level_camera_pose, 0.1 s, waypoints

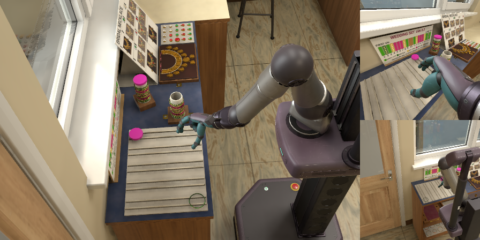R -47 1132 814, -50 82 -28, -58 -8 81, 68, tips 15 5 125, 23 89 125, 6 88 125, -10 40 66, -21 39 60. Base. Camera 1297, -5 78 62, 100 6 0
R488783453450582472442492581068t500500500i500500500m500500500r500500500l500500500 B500500500

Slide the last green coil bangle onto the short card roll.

R492793434454582466433492574068
